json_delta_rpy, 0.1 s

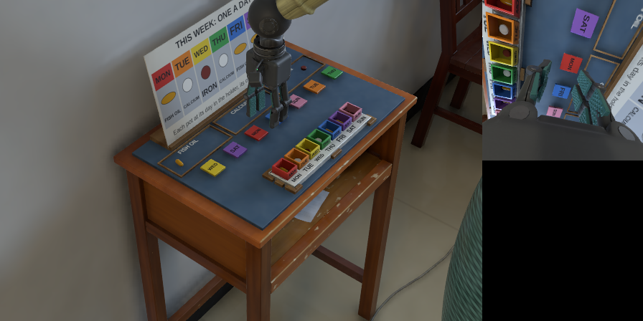R 709 -49 869, -1 3 -100, 100 5 -1, 50. Camera -178 977 1929, 51 -54 -66, -74 -68 -1

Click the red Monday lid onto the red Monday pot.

{"arm": {"position": {"x": 3.0, "y": 4.9, "z": -3.0}, "rotation": {"roll": -0.4, "pitch": 0.1, "yaw": 0.0}}}
